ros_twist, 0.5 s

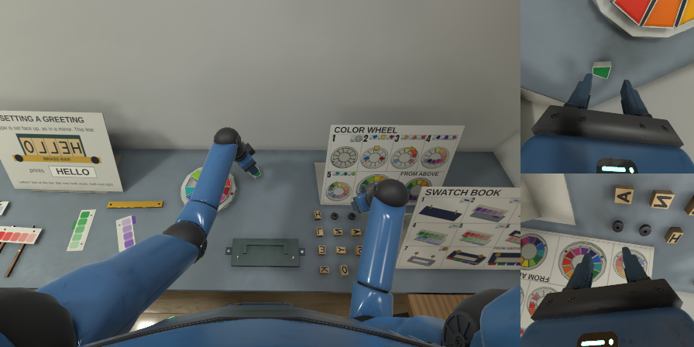R 466 -338 106, 35 -12 -93, -23 95 -21, 53. L 640 39 71, 24 -26 -94, 81 58 5, 53. Base. Head 0 57. Camera 100 0 848, 54 0 -84, 0 -100 0

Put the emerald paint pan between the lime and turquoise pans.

right_twist: {linear: {x: 0.000, y: 0.000, z: 0.000}, angular: {x: 0.00, y: 0.00, z: 0.00}}
right_gripper: {position: 0.053}
left_twist: {linear: {x: 0.002, y: -0.037, z: -0.017}, angular: {x: -0.08, y: 0.03, z: -0.04}}
left_gripper: {position: 0.053}
cmd_vel: {linear: {x: 0.000, y: 0.000}, angular: {z: 0.000}}
head: {pan: 0.00, tilt: 0.00}
